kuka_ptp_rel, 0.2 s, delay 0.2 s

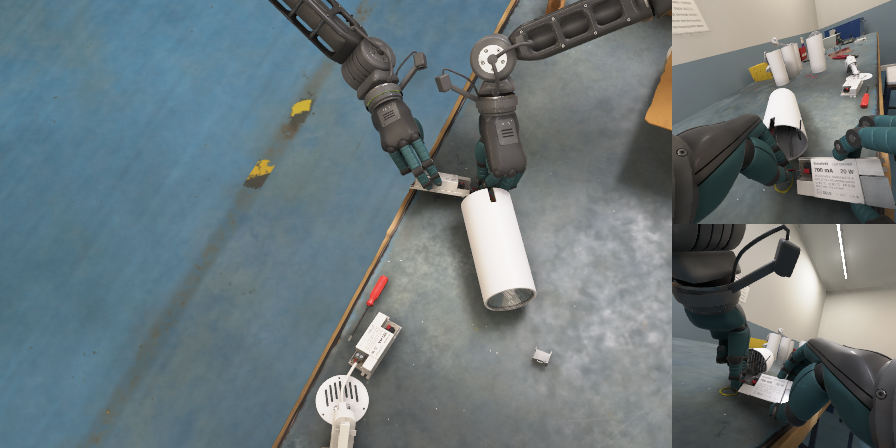R joints 38 7 -94 69 -74 -33 145, 469 200 35, 35 65 -67, 70 29 65, 34, tips 16 22 124, 24 71 125, 7 71 125, -10 43 56. L joints 20 55 -67 111 -8 -73 124, 459 289 22, 29 -10 -95, -69 -72 -14, 0, tips 11 -39 125, 18 -46 124, 7 -44 67, -10 -42 60. Torso joints 409. Base. Camera 1242 498 1352, -42 -27 -87, -42 90 -8

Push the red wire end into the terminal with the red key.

R: PTP_REL {A1 -0.04, A2 0.05, A3 -0.01, A4 0.08, A5 0.03, A6 -0.03, A7 -0.06}
R: GRIP(19.0)
L: PTP_REL {A1 -0.87, A2 -0.54, A3 -0.32, A4 -0.23, A5 -3.86, A6 -0.34, A7 2.12}
L: SET_thumb({thumb_x 0.3, thumb_y -1.3, thumb_z -0.2})
